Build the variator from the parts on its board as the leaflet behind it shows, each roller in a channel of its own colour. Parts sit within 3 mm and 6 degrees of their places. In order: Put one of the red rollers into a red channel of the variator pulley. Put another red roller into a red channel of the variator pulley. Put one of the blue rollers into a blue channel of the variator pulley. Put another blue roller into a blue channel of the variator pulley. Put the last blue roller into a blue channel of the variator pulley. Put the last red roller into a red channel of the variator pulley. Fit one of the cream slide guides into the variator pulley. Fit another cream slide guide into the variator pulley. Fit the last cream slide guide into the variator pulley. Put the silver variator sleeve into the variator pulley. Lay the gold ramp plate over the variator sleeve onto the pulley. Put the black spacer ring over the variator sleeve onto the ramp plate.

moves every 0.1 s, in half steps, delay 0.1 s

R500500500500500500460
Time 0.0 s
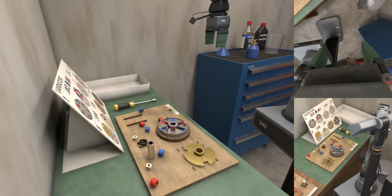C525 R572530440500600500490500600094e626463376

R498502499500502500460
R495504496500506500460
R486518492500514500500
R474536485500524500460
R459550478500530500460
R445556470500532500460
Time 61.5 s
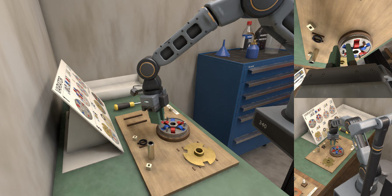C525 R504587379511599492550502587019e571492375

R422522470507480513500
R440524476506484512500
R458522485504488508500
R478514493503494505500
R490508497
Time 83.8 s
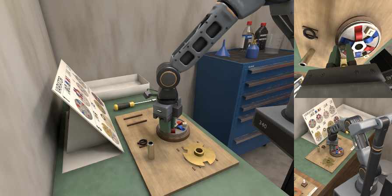C525 R514591374500600500561500579019e578484371

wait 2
R499492502
R498484499
R497468495499498502500
R494458488500494500517
R485460473500488500500
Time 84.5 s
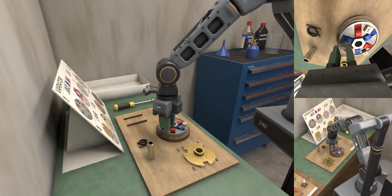C525 R513585373500600500560500580019e580482370

R475470457500480500500
R464484442500472500500
R459496430500468500500
R457504428500466500500
R461506434500468500500
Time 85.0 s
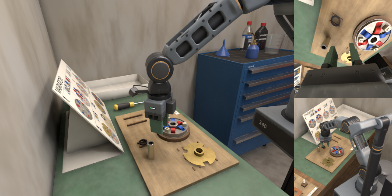C525 R505581359500600500541500591036e578484365

R469506448500476500500
R478504463500484500500
R489502481
R495500493499496502500
hold
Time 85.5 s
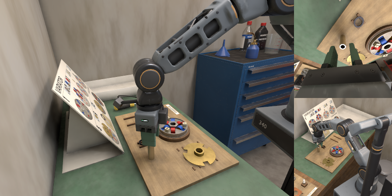C525 R499582349500600501525499597036e573490360

hold
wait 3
R500504500
R500508500
R499518502
R499524502
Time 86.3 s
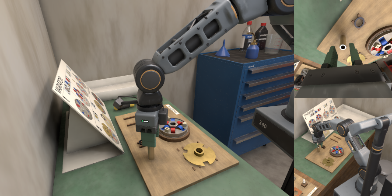C525 R499583349499600500525500597036e573491360

R500528500
R500526500
R500520500
R500514500
hold
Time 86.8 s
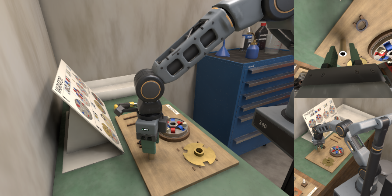C525 R499589349500600500525500597036e570493359

hold
R500498500500500500480
hold
hold
hold
hold
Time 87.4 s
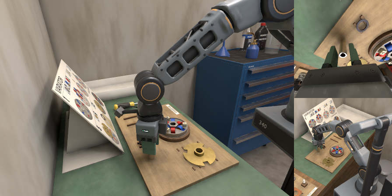C525 R499590349500600500525500597029e570494359

hold
hold
R500500500500500500494
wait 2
R500492500
R500480500
R502460504500496500500
R507450511500492500500
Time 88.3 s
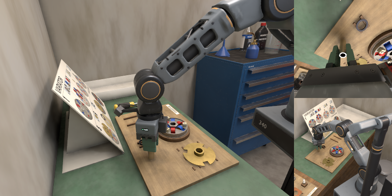C525 R499588349500600500525500597019e571493359

R519452528500484500500
R530464546501476498500
R542478566501472498500
R550492579500470500500
R555500586500470500500
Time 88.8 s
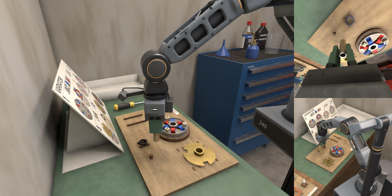C525 R505578358500600500508500600019e578484364

R555500586501470498500
R551500578501470498500
R541500565500472500500
R528504545500476500500
R516508525501482498500
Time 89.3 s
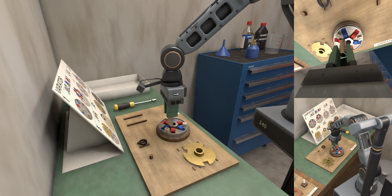C525 R518578379499600500481500598019e587477373

R507510511
R502508504
R500504500500500500500
hold
hold
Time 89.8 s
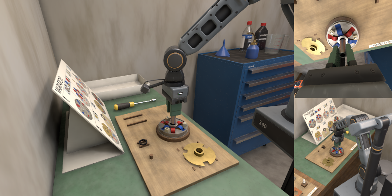C525 R520580383500600500473500596019e587477374

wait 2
R500500500
R498504499
R498510499
R498512499
R500510500
R500506500
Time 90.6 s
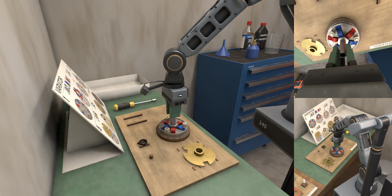C525 R520582382500600500473500596019e586478374

hold
R500500500
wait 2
R500502500
R500506500
R500514500
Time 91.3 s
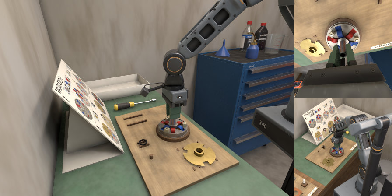C525 R520583382500600500473500596019e585478374

R500520500
R500522500
R500520500
R500516500
R500510500500500500510
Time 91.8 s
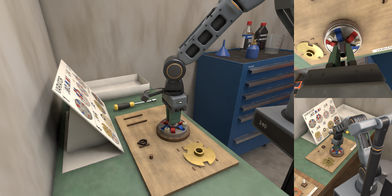C525 R520588382500600500473500596019e583480374

R500504500500500500508
hold
hold
hold
hold
R500500500
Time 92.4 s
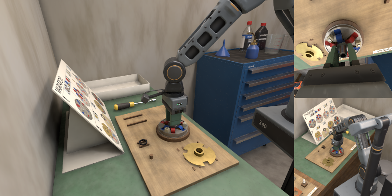C525 R520589382500600500473500596027e582481374

hold
R500494500
R500488500
R500476500
R500468500
R502470497
R505482491500498500519
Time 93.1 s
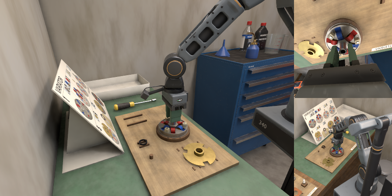C525 R520585382500600500473500596027e584479374

R510492477500492500500
R520498462500486500500
R530502442500482500500
R538504426500476500500
R542512416500474500500
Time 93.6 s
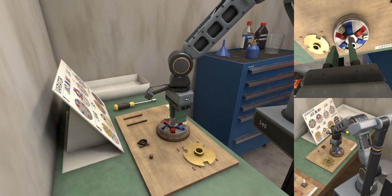C525 R524582374500600500465500594034e588476371

R542522416500474500500
R538532426498476499500
R532536436498478499500
R523534457498486499500
R514528475500492500500
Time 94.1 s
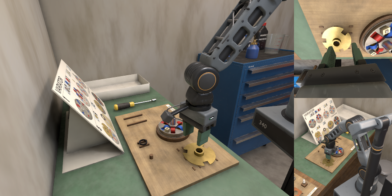C525 R534588354500600500445500583046e590475362

R506518489
R502510497
hold
hold
hold
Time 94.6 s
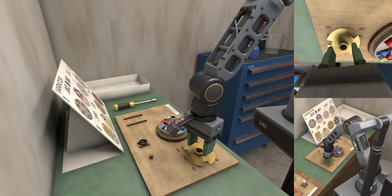C525 R536593351500600500442500581046e589476360

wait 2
R499504502
R499508502
R499518502
R500524503
R500522503
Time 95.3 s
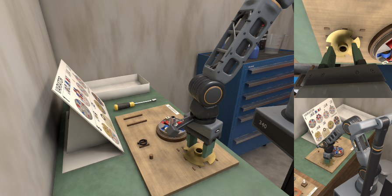C525 R536595351500600500442500581046e587477360

R500514500
hold
hold
R500500500500500500479
hold
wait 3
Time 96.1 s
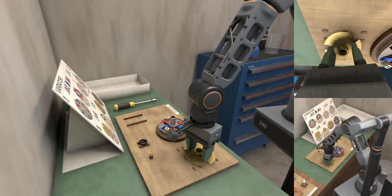C525 R536598351500600500442500581046e585479360

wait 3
R500500500500500500494
hold
hold
R500490500
R500476503500502500500
R497458508500512500500
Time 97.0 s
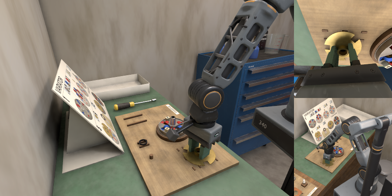C525 R536598351500600500442500581029e585478360

R492442517500524500500
R484436530500532500500
R478438544500536500500
R472452552500538500500
R470470555500540500500
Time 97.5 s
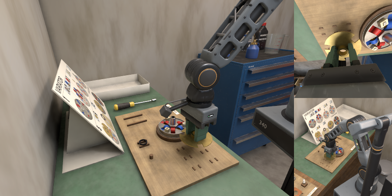C525 R533584357500600500461500592029e593473364

R468486557500540500500
R469498559500538500500
R469504559500538500500
R470504555502538501500
R473504550502538501500
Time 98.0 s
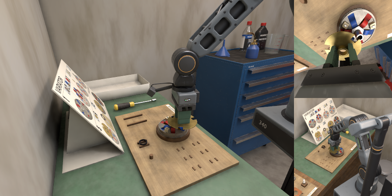C525 R525580372500600500496500600029e590475370

R477502543500538500500
R485502529500532500500
R490502515500522500500
hold
R499500502500504500500
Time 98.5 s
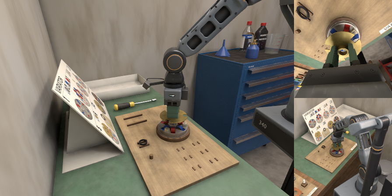C525 R520581382500600500526500597029e586478374

hold
hold
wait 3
R502502501
R502504501
R502508501
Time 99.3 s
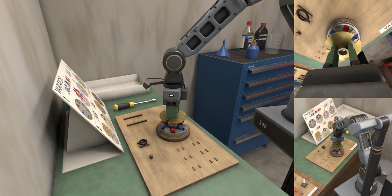C525 R520581382500600500527500596029e586478374

R500512500
R500510500
R500506500
hold
hold
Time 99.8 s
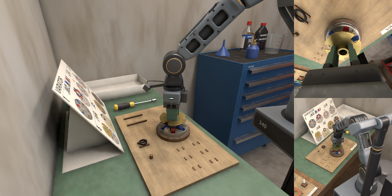C525 R520584382500600500527500596029e584479374

hold
R500502500
R500506500
R500512500
R500518500
R500520500
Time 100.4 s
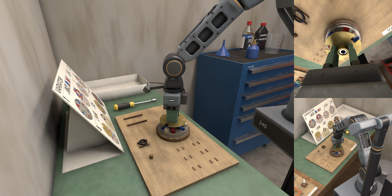C525 R520586382500600500527500596029e584479374

R500520500
R500514500
R500508500
R500502500
hold
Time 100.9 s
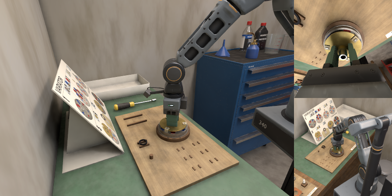C525 R520590382500600500527500596029e581481375

hold
R500500500500500500510
R500500500500500500508
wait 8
R500494500
R500484500
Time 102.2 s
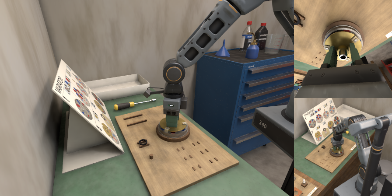C525 R520590382500600500527500596037e581481375

R501470498
R501462498
R498468499
R494480498500500500506
R480492490
